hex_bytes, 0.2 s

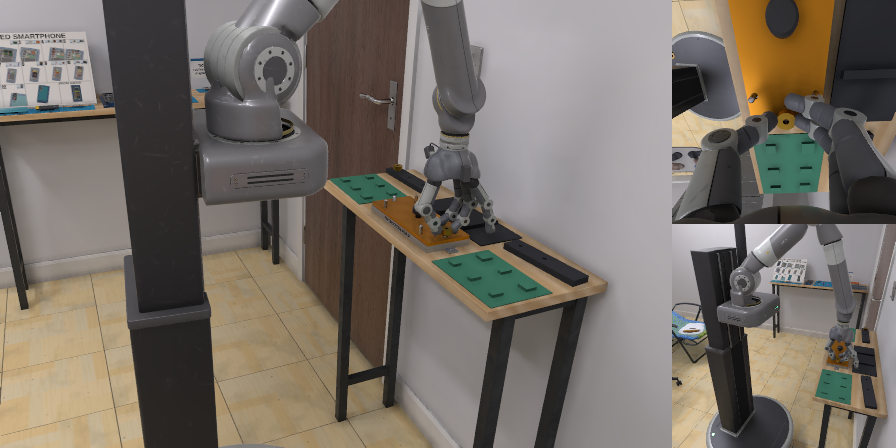R 252 525 1201, 1 100 0, 94 -1 33, 21, tips 0 -21 175, 30 9 173, 0 24 178, -30 94 176. Base. Camera 1427, 1 40 91, 100 -3 0

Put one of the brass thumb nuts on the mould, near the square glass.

81481380180D7F6CFCF5C800800800800800800800800800800800800800800800
